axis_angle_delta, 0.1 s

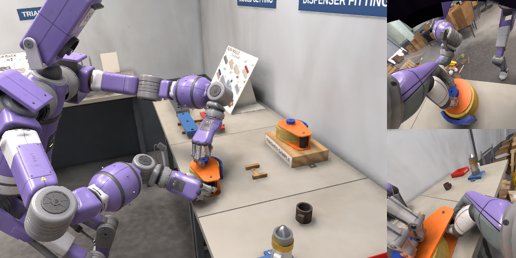R 589 -145 824, 66 52 -55, 62 -78 0, 8, tips 15 30 124, 15 62 125, 7 45 62, -10 43 56. L 570 -57 874, 0 0 -100, 53 85 0, 25, tips 15 -26 124, 24 -66 126, 6 -66 125, -10 -43 56. Camera 606 -928 1390, -6 91 -42, 100 3 -8

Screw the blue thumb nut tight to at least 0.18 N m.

right position: 0.0 0.0 0.0; gripper: 0.0; thumb: 0.3 2.2 -0.8; index: 0.4 -2.1 -0.8; middle: 0.0 0.0 0.0; ring: 0.0 0.0 0.0
left position: 0.0 0.0 0.0; rotation: 0.02 -0.04 1.00 7.9; gripper: 2.6; thumb: 0.0 0.2 0.0; index: 0.0 -0.1 0.0; middle: 0.0 -0.1 0.0; ring: 0.0 0.0 0.0
